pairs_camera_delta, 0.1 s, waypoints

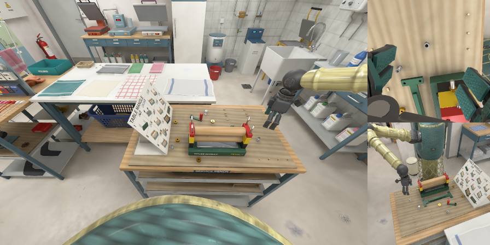R 456 -11 702, 0 71 71, -46 63 -63, 102. Base. Camera 686, 0 -70 -71

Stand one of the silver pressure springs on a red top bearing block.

position x=+6 y=+16 z=+19 rotation rx=+0.5 ry=-0.9 rz=-1.0 | base forward=+0 left=+0 turn_left=+0.0
